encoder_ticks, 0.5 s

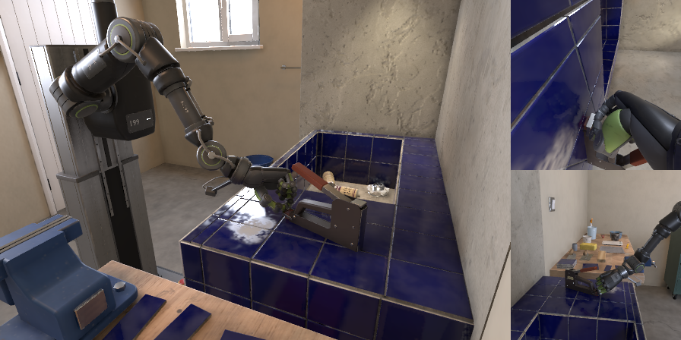R joints 126 -4 -2 94 -36 34 -36, 634 -95 21, 71 -27 -65, 40 92 5, 0, tips 18 43 96, 22 56 95, 7 50 63, -12 48 56, -26 45 52. Torso joints 723. Camera 845 -695 364, -41 84 -36, 90 43 -3
3479,1998,2027,3122,1640,2439,1639,0,18,43,96,22,56,95,7,50,63,-12,48,56,-26,45,52,723

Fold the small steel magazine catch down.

3453,2018,2035,3094,1602,2417,1669,0,19,46,95,23,53,93,7,50,63,-12,48,58,-26,44,52,722
